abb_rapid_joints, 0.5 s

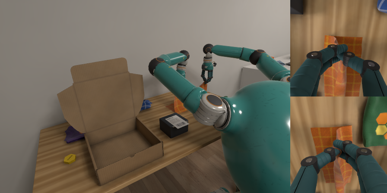R joints 132 54 -78 76 105 -99 -139, 591 -126 945, -1 1 -100, -98 -19 0, 0, tips 0 -3 145, 12 -2 146, -12 4 147. L joints 143 55 -94 87 -70 102 70, 535 150 942, -5 26 -97, 98 17 0, 0, tips 0 4 141, 12 8 141, -12 -1 145. Torso joints 324. Base. Camera -398 628 1362, 89 -25 -39, -30 -95 -9
T_ROB_R: MoveAbsJ [132.2,54.3,-77.8,75.7,105.1,-99.4,-138.8], vmax, fine, tool0;
T_ROB_R: g_MoveTo 0.0;
T_ROB_R: Set_thumb [0.0,-3.5,144.9];
T_ROB_R: Set_index [11.5,-2.1,145.7];
T_ROB_R: Set_middle [-11.5,3.6,147.0];
T_ROB_L: MoveAbsJ [143.0,55.0,-94.0,87.4,-70.1,102.1,69.6], vmax, fine, tool0;
T_ROB_L: g_MoveTo 0.0;
T_ROB_L: Set_thumb [0.0,3.9,141.5];
T_ROB_L: Set_index [11.5,8.4,141.2];
T_ROB_L: Set_middle [-11.5,-1.0,145.3];
Set_torso [323.7];
Set_base [0.0,0.0,0.0];

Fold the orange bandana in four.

T_ROB_R: MoveAbsJ [130.3,48.5,-81.2,65.5,103.2,-95.5,-144.7], vmax, fine, tool0;
T_ROB_R: Set_thumb [0.0,22.9,127.4];
T_ROB_R: Set_index [11.5,-20.9,133.9];
T_ROB_R: Set_middle [-11.5,-19.6,133.6];
T_ROB_L: MoveAbsJ [138.7,52.6,-95.6,81.3,-73.8,98.8,64.9], vmax, fine, tool0;
T_ROB_L: Set_thumb [0.0,-13.7,130.3];
T_ROB_L: Set_index [11.5,17.0,135.4];
T_ROB_L: Set_middle [-11.5,17.6,134.3];
